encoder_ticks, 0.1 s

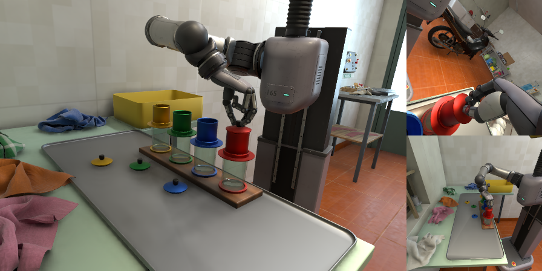R joints 109 45 75 110 -42 -56 -59, 388 16 182, -3 10 -99, -32 94 11, 6, tips 13 28 104, 20 45 105, 6 48 106, -8 36 47. Torso joints 753. Base. Camera 910 288 327, -78 -55 -30, -59 81 6
3293,2555,2899,3300,1573,1405,1382,6,13,28,104,20,45,105,6,48,106,-8,36,47,753,0,0,2048

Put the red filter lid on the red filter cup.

3286,2557,2908,3301,1567,1402,1387,9,13,26,104,20,48,105,6,50,106,-8,36,47,752,0,0,2048
